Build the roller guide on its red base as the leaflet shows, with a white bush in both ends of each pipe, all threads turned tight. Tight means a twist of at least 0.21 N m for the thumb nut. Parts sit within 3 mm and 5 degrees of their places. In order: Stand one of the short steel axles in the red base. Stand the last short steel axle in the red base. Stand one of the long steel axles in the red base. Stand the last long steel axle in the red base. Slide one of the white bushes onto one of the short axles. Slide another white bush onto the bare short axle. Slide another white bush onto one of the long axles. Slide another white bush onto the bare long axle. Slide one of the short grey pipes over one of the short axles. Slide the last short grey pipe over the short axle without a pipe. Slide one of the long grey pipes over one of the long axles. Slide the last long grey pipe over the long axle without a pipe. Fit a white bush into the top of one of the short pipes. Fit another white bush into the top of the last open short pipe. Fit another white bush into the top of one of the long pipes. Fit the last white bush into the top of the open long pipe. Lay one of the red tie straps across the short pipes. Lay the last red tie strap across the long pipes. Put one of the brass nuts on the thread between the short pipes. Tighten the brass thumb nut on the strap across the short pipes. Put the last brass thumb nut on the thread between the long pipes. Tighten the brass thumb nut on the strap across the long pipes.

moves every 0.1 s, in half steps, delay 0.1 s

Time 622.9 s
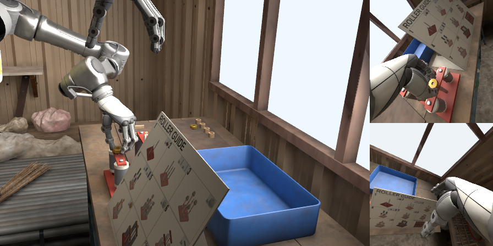C519 R472525430500600500600500492104t509490633i525612635m507613635r489613631e388513381 L455611505499600501414499552023t515470634i525431635m507431635r489456565e434562608

L498498502498606502500t500488497r500499497
L498498502496594502500t500488497r500499498
L498498504496584502500t500488497
L500498504498580502500t500488497i500506498r500499499
L500498502500576500500t500489497e516464456
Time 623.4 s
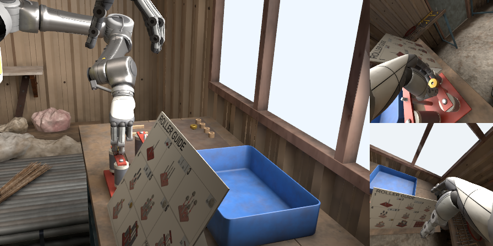C519 R472525430500600500600500492104t509490633i525612635m507613635r489613631e388512381 L455611505499600501490499600023t515469634i525430635m507430635r489454561e439537614

L498498502500576500500t500489497e505546465
L498498502500586502500t500490497e504572451
L498498504500600504500t500490497
L496498502500610502500t499491498i499508498m499505498
L496498502500612502500t499492498
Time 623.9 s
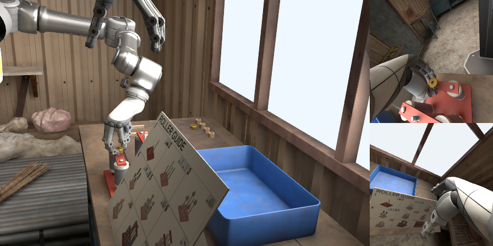C519 R472525430500600500600500492104t509490633i525612635m507613635r489613631e388513381 L456611505500600501564499577023t516468633i526428635m507429635r489454560e442541600

L496496502502582502500t500496499i499504499m500503499e504500407
L496498504502536500500t500499500i500499500m501500500
L496498504502480500500t500500499m501499500
L496498504502426500500i500499500m500498500
L498498504500396500500t500500499i500498500e492494597
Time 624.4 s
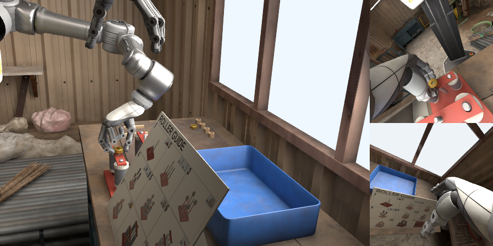C519 R472526430500600500600500492104t509490633i525612635m507613635r489613631e388512381 L456611505500600501593500537025t515470634i526428635m507429635r489454560e443542586

L498498504500388498500t500501500i500497500m500498500
L498498502498394498500i500498500
L498498500496404498500
L494498501496412500500e484510552
L492498501496412500500r500501502e470582549
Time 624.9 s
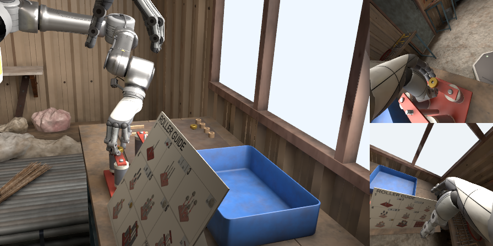C519 R472525430500600500600500492104t509490633i525612635m507613635r489613631e388513381 L456611506500600503525498597029t515471633i526425635m507426635r489454560e440537609

L492500501496406500500t500501501r500502505e461624535
L496498502496398498500r500501506e461624509
L498496500498392498500t500501500r500501506
L498496498498388498500t500501500i499501500r500501505
L496498498500388496500t500499500r500501505
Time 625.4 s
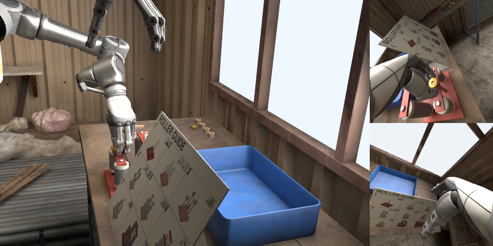C519 R472525431500600500600500492104t509490633i525612635m507613635r489613631e388512381 L456611506498600500439498580030t515472634i526425635m507426635r489456567e432563614

L496498500500388496500t501496500i500504500m500504500e490566405
L496498500500390498500i500505500m500505500
L498498500502422498500t500501500i500505500m500505500
L496498500502464498500t500497500i500501500m499500500
Lt501492498i499501499m500501499r500500498
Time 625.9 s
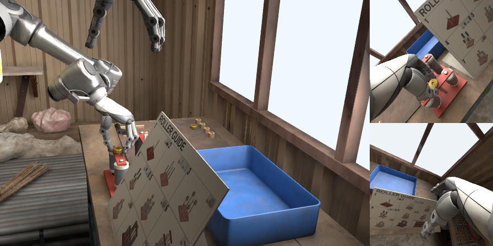C519 R472525430500600500600500492104t509490633i525612635m507613635r489613631e388513381 L456611506499600498400499498026t515472634i526430636m507430635r489457571e428580593

L498498502t501488497i499503498m500503498r500500497
L500498502500502500500t500493498i499502499m500501499r500500497
L500498500500534500500t500495499r500500497
L500498500500578500500t500493499i500503500r500500497e517454579
L500498502498604500500t500491498m500502499r500500497
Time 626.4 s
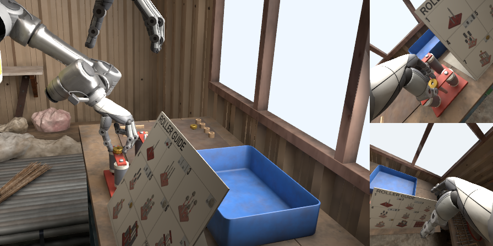C519 R472525430500600500600500492104t509490633i525612635m507613635r489613631e388513381 L455611505499600499400499504024t515471634i525430635m507430634r489457568e428579594

L498496504498612500500t500490497i500503499m500503499r500500497
L498498504498612500500t501488497r500499497e513422579
L498498502498612502500t500489498i499505499m500504499r500499497
L500496502496606502500t500489498i499505499r500499497
L500496502496598502500t500489498i499506499m500505499r500499498
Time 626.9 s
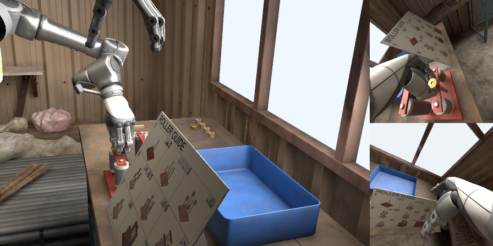C519 R472525430500600500600500492104t509490633i525612635m507613635r489613631e388512381 L455612505499600502450498587023t515469634i525430635m507430634r489456563e433559615

L500498504498594502500t500489497
L500498504498592502500t500489497r500498499e526440456
L500496502498592502500t500490497
L498496502498600502500t499491498
L496496502498608502500t499491498i499508498m500506498
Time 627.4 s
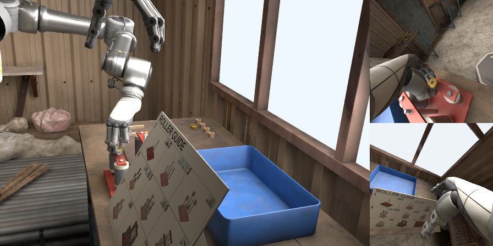C519 R472525430500600500600500492104t509490633i525612635m507613635r489613631e388512381 L456611505500600502535498593023t516468634i526429636m507430635r489453561e440541608

L496496500500610502500t499491498
L496496500502606502500t499493498i499506498m500505498e510504381
L496496502502570502500t500497499i500502499m500502499
L496498504502520500500t500499500i500499500m500499500
L496498504500462500500t500500499i500499500
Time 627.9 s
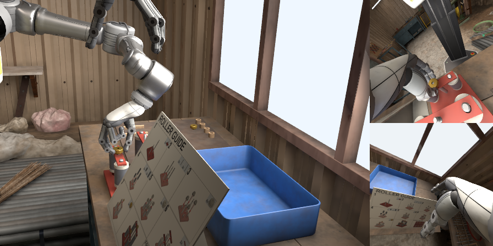C519 R472526430500600500600500492104t509490633i525612635m507613635r489613631e388512381 L456611505500600501595500531024t515469634i525429635m507430635r489453560e443543585

L496498504500414500500t500500499i500499500m500499500e496498577
L499498506500392500500t500500499i500498500m500498500
L498498504500390498500t500502500i500497500m500497500
L498498500498396498500e487476579
L498498500496404500500
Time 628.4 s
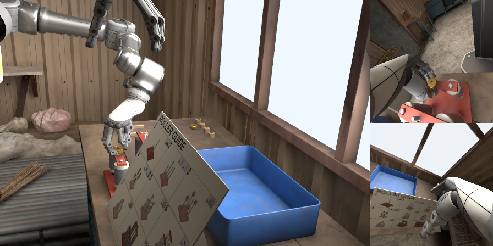C519 R472525431500600500600500492104t509490633i525612635m507613635r489613631e388513381 L456612506500600503553498585029t515470633i526425636m507426636r489453560e441541604

L494498501496408500500e477540556
L492498501496408500500r500502505e462612545
L494498501496402498500t500501501i500501500e458630524
L498496500498396498500r500501506
L496496498498390498500r500501506
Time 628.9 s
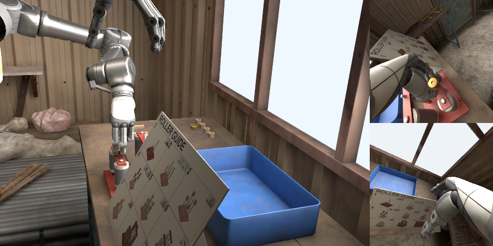C519 R472525430500600500600500492104t509490633i525612635m507613635r489613631e388513381 L456612506498600502468498595031t515472634i526425635m507425635r489455564e434555616

L496496498498388496500r500501505
L496498498500388496500t500498500i500502500m500502500r500501504
L498498498500388498500t501495500i500505500m500505500
L498496500500398498500t501495500i500505500e487550397
L496496500502438498500t500499500i500505500m500505500
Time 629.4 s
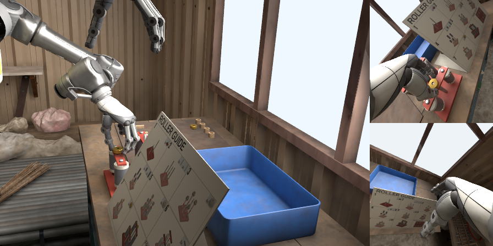C519 R472525430500600500600500492104t509490633i525612635m507613635r489613631e388513381 L456611506498600498401499512027t515472635i526429635m507428635r489456571e427581594

Lt501494498i500500499m500500499r500500499
Lt501490498i499502499m500501499r500500497
Lt501489497m500501499
L498498502500510498500t501489497i499503499m500502499r500500497
L500498500498550498500t501489497i500505499m500502499r500500497
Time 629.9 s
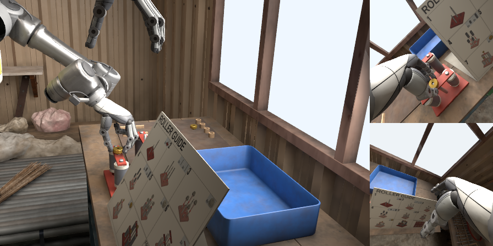C519 R472525430500600500600500492104t509490633i525612635m507613635r489613631e388513381 L455611506499600499400499494024t515470634i525430635m507431634r489456569e427581591

L500498502498590500500t501488497m500503499r500500497
L500498504498608500500t501488497r500500497e515436603
L500498502498612500500t501488497i499504499r500499497
L498498502498614502500t500488497r500499497
L498498502498612502500t500488497r500499497
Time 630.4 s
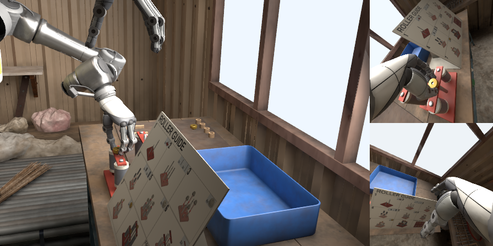C519 R472525431500600500600500492104t509490633i525612635m507613635r489613631e388513381 L455612505500600501424499565023t515469634i526430635m507431634r489456564e430569610

L498498502496604502500t500489498
L500498502496598502500t500489497r500499498
L500496502498596502500t500489497
L500496502498592502500t500490497i499506498r499499499
L500496502498596502500t500491497m500505498
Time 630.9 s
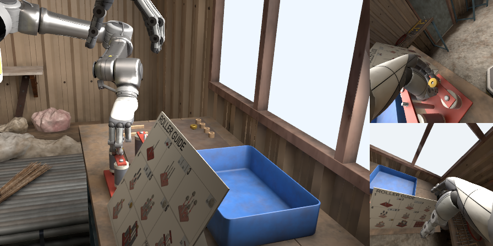C519 R472525430500600500600500492104t509490633i525612635m507613635r489613631e388513381 L456612506500600502510498599022t516468634i526429635m507430634r489454561e438543613

L498496500498604502500t500491498
L496496500500610502500t499491498
L496496500500612502500t499491498
L496496500500592502500t500495499i500504499m500503499
L496496502502546500500t500499500i500501500m500501500
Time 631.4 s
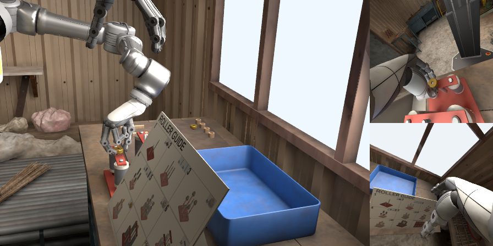C519 R472526430500600500600500492104t509490633i525612635m507613635r489613631e388512381 L456612505500600501588500548022t516468634i526429635m506430634r488454560e442545590

L496496504502490500500t500500499i500499500m500499500e500496502
L496498504500436500500t500500499
L498498504500402500500t500500499i500498500m500499500e493496589
L498498504500390500500t500501500m500499500
L498498502498392498500i500499500
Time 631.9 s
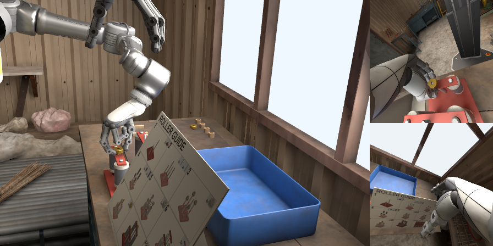C519 R472525431500600500600500492104t509490633i525612635m507613635r489613631e388512381 L456612506500600502569499573026t515470633i526427635m506427635r488454560e441543601

L498498502498400498500
L496498500496408500500m500500499e481512560
L492500499496408500500e466586549
L494500501498402498500r500500501e455630534
L498498502498396498500t500501500m500500501r500501503
